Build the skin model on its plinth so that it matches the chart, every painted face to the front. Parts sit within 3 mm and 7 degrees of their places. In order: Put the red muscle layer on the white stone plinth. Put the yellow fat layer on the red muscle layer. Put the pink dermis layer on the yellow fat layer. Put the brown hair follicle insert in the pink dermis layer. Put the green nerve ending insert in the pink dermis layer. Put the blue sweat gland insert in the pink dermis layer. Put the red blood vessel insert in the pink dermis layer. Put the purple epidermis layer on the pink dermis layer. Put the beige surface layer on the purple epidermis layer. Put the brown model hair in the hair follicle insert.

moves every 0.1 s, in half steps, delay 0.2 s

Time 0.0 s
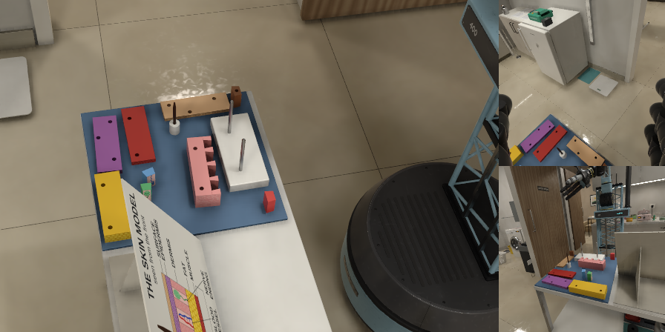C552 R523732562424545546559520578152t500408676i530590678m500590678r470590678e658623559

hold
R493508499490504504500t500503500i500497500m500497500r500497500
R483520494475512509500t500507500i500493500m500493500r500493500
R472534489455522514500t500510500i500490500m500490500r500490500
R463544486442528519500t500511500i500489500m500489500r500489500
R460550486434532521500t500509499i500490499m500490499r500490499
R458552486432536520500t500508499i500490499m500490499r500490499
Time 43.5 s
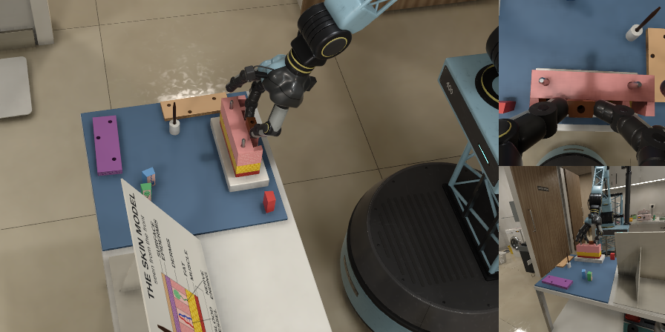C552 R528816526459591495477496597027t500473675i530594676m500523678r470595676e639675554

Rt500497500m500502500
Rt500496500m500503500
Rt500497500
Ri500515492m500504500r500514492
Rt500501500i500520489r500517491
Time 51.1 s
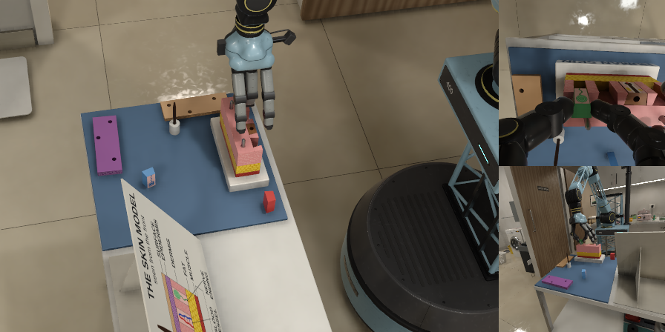C552 R522814544501600493524493403015t500479676i530595676m500518678r470596676e617685574

R500502500
hold
hold
hold
Rt500505499m500493498
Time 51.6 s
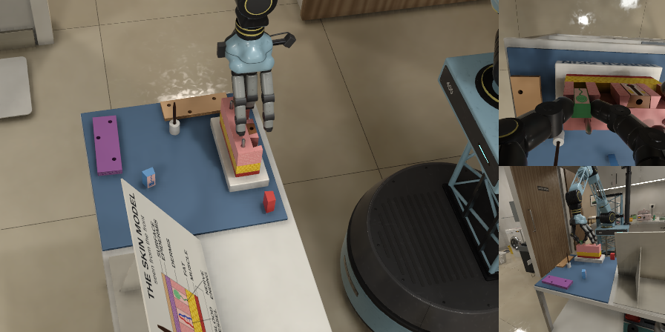C552 R522816544501600493524493403015t500479676i530595676m500518678r470596676e617685574

R500502500t500501500m500499500
Rt500499500m500501500
hold
Rt500499499m500500499
Rt500499500m500501500
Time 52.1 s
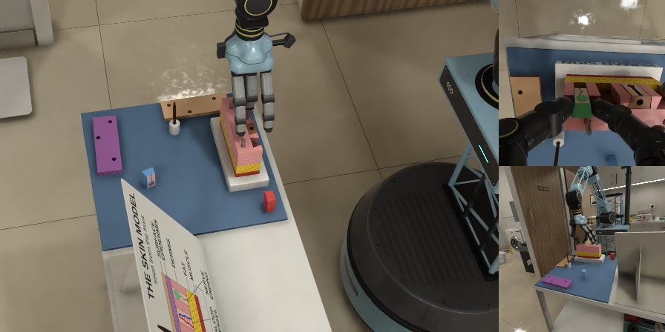C552 R522816544501600493524493403019t500478676i530595676m500520678r470596676e616685574

Rt500497500m500503500
Rt500497500m500503500
Ri500505497r500505497
Ri500516491r500517491
Ri500517491r500517490
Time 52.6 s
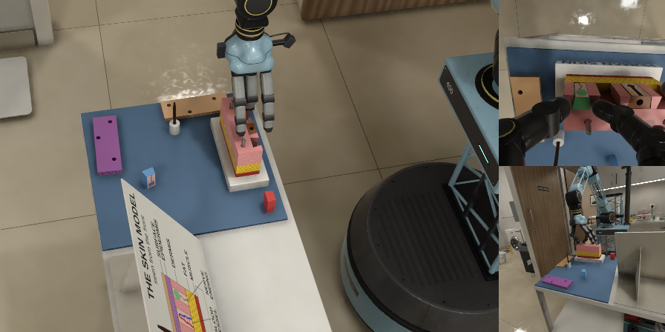C552 R522816544501600493524493403024t500475676i530595676m500523678r470596676e617685574

R500488500500502500500i500521487r500516490
R497466497501504501500i500516489r500508494
R484450484504512504500t500496500i500511491m500504500r500508493
R462450465509528506500i500506495
R440468446514544508500i500502498r500505496
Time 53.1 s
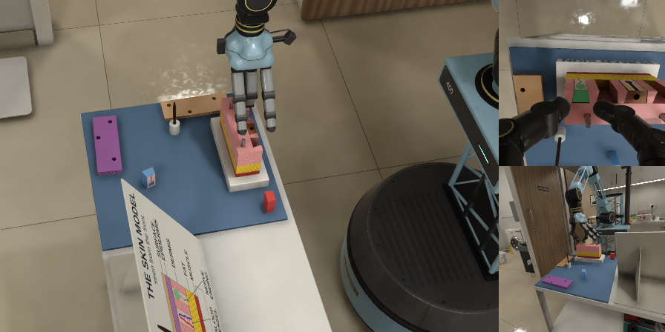C552 R521810543499600494520494402026t500474676i530622659m500524678r470616665e619684573

R428498437517554511500i500505496
R428524434517556514500i500503497
R425538434517556517500i500502498r500505496
R425542434516556521500r500505495
R425542431514556523500
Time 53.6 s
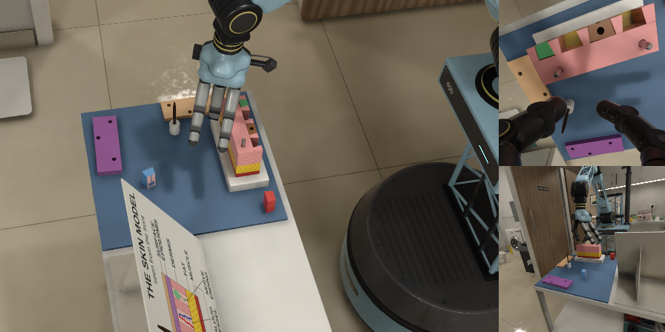C552 R504810529491599510476507403033t500471676i530625657m500527678r470620661e608690557

R423544432511554525500r500504496
R423544432511554528500
R425544434510552530500
R431540437509550528500
R438536446507542527500
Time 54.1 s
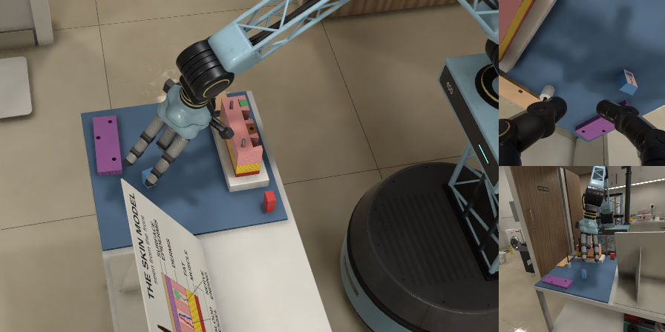C552 R484820513480594527432507427033t500471676i530625657m500527678r470621661e595705533

R453528459506532523500
R470518473503520517500r500505496
R486508489
hold
Rr500501499
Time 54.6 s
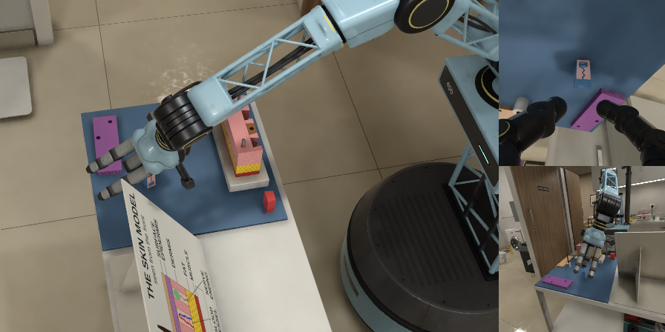C552 R473826504474589537415498447033t500471676i530625657m500527678r470624658e589717519

hold
R500502500
R499520501501500501500
R497544506
R497556506501500501500
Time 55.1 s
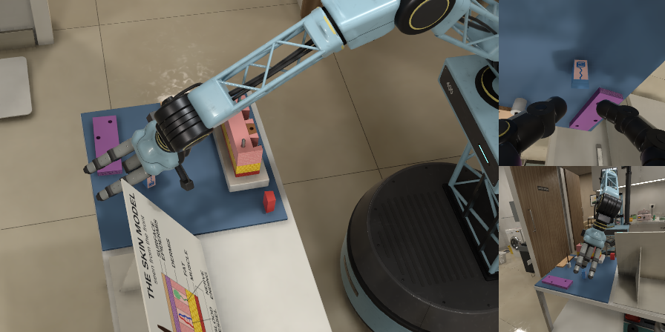C552 R473827504473589537416497447033t500471676i530625657m500527678r470625657e589717519

R499550504t500501500m500499500
R500530500t500504500m500496500
R500514500t500505500m500495500
R499504501
Rt500505500m500495500
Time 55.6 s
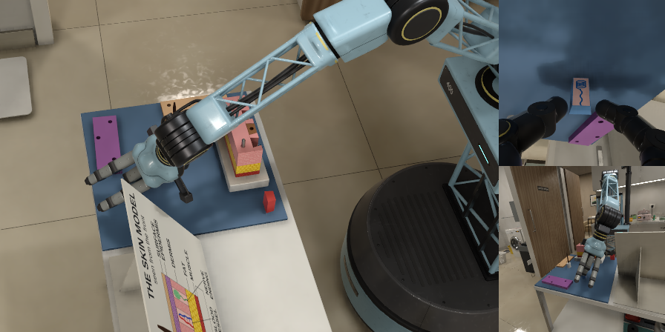C552 R473837504473589538416497447027t500473676i530625657m500524678r470625657e587721517

Rt500505500m500495500
Rm500495500
Rt500501499m500497499
Rt500504498i500496504m500492497r500497503
Rt500508497i500493506m500487495r500493506
